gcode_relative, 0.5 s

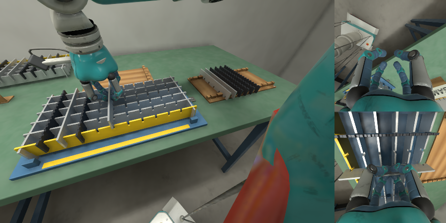R 424 -127 77, 14 -8 -99, 31 -94 12, 3, tips 0 -8 120, 9 0 121, 0 8 121, -9 0 119. L 381 370 165, 0 0 -100, 30 95 0, 27, tips 0 21 123, 20 0 123, 0 -20 123, -20 0 123. Base. Head -44 44. Camera 135 -57 268, 52 -50 -69, -70 -72 0

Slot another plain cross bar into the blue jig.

T1 G91 G1 X0.5 Y-0.3 Z-8.0 A0.0 B0.0 C0.0 S0.0
T2 G91 G1 X0.0 Y0.0 Z0.0 A0.0 B0.0 C0.0 S27.5
